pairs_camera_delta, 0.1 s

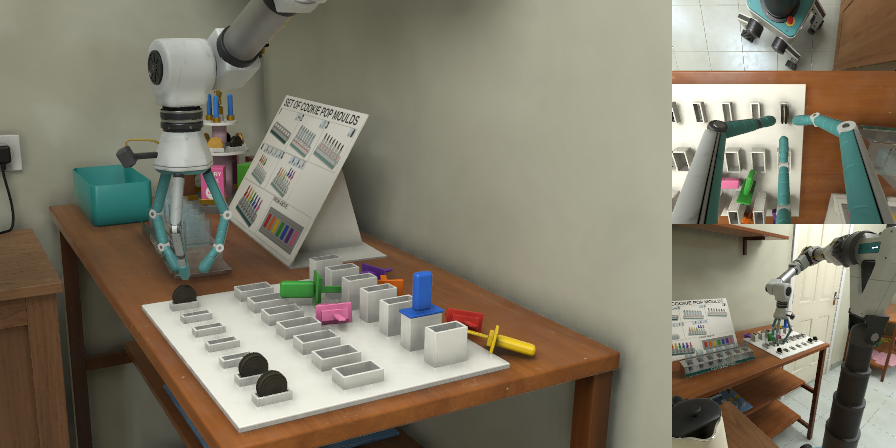R -218 63 1170, 0 97 24, 5 -24 97, 30, tips 0 -21 200, 19 11 199, -19 10 199. Base. Camera 419, 0 -97 -25

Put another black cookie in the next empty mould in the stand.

position x=+0 y=+14 z=+5 rotation rx=-0.4 ry=+0.1 rz=-0.3 grip=-1 index index_x=+0 index_y=+0 index_z=+0 middle middle_x=+0 middle_y=+0 middle_z=+0 | base forward=+0 left=+0 turn_left=+0.0
